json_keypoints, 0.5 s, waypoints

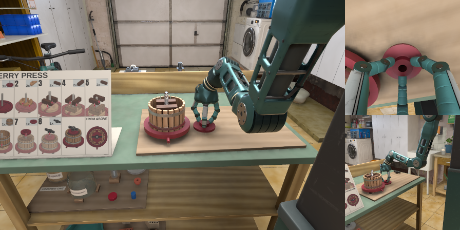R 484 -1 42, 0 0 -100, -79 -61 0, 36, tips 0 -26 152, 22 13 152, -23 13 152. Base. Camera -198 272 458, 86 -17 -47, -20 -98 0
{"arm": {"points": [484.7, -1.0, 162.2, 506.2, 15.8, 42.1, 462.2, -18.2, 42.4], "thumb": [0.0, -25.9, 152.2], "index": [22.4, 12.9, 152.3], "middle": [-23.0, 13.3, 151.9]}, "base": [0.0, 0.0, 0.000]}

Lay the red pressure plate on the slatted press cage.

{"arm": {"points": [485.5, 2.0, 254.1, 501.6, 14.1, 134.1, 469.5, -10.6, 134.1], "thumb": [0.0, -17.2, 148.0], "index": [9.4, 5.9, 146.4], "middle": [-10.5, 6.3, 145.9]}, "base": [0.3, 0.0, -0.001]}
